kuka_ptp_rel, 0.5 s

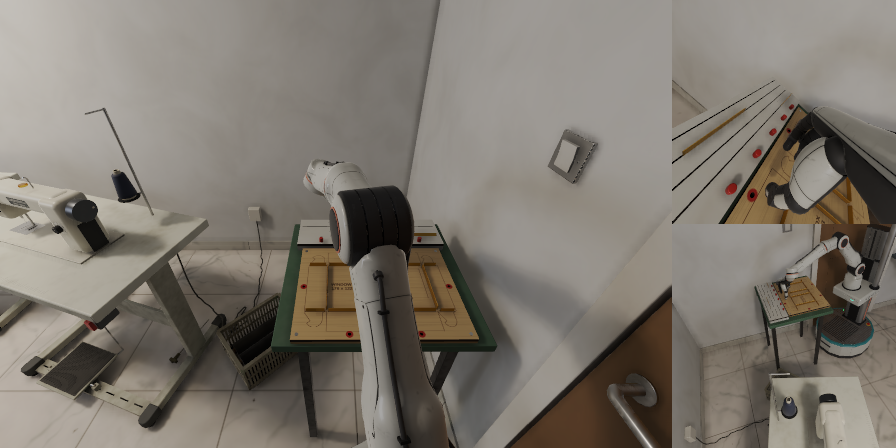R joints 10 35 78 -65 90 80, 661 -248 867, -1 0 -100, -26 -97 0, 43, tips 21 21 175, 21 108 173, 9 62 106, -14 57 94, -30 55 84. Torso joints 390. Base. Head -23 36. Camera 23 122 1473, 74 -32 -59, -39 -92 0

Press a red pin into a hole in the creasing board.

PTP_REL {A1 0.57, A2 6.31, A3 -8.54, A4 -0.40, A5 0.73, A6 -3.32}
GRIP(18.4)
SET_thumb({thumb_x 3.0, thumb_y 14.0, thumb_z -17.1})
SET_index({index_x 3.8, index_y -18.9, index_z -8.3})
